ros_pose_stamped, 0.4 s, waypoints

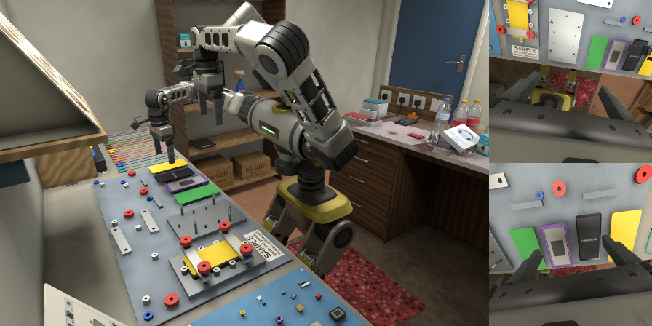R 373 -312 985, 0 1 -100, 18 -98 -1, 110. L 275 -53 1183, 0 0 -100, 0 -100 0, 110. Base. Camera 569 769 1425, -40 -82 -42, -89 45 -3
right_pose: {position: {x: 0.3734, y: -0.3119, z: 0.9845}, orientation: {x: -0.996, y: -0.088, z: 0.001, w: 0.005}}
right_gripper: {position: 0.1100}
left_pose: {position: {x: 0.2746, y: -0.0526, z: 1.1833}, orientation: {x: 1.000, y: 0.001, z: 0.001, w: 0.001}}
left_gripper: {position: 0.1100}
base: {forward: 0.0000, left: 0.0000, turn_left: 0.000}

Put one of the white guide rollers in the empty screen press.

right_pose: {position: {x: 0.3792, y: -0.3143, z: 0.9813}, orientation: {x: -0.997, y: -0.079, z: 0.000, w: 0.000}}
left_pose: {position: {x: 0.2793, y: -0.0531, z: 1.1777}, orientation: {x: 1.000, y: 0.001, z: 0.001, w: 0.001}}
base: {forward: 0.0000, left: 0.0001, turn_left: 0.000}
